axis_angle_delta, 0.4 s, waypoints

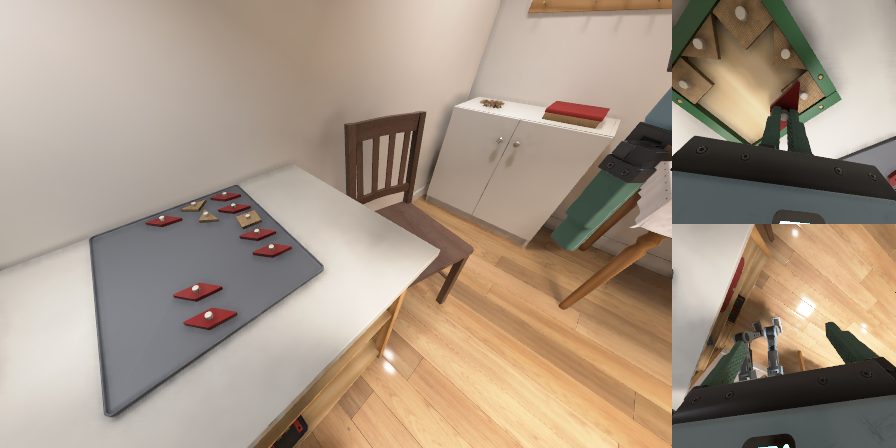R 385 -277 276, 0 0 -100, 0 -100 0, 110. L 349 690 85, 0 -1 -100, 100 -8 0, 11. Base. Head 0 41. Camera 233 1 421, 75 1 -66, 1 -100 0

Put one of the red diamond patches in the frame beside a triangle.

right position: 0.0 0.0 -0.1
left position: -4.0 5.0 -2.0; rotation: 0.06 -0.03 -1.00 4.5; gripper: 0.0
base: 0.0 0.0 0.0
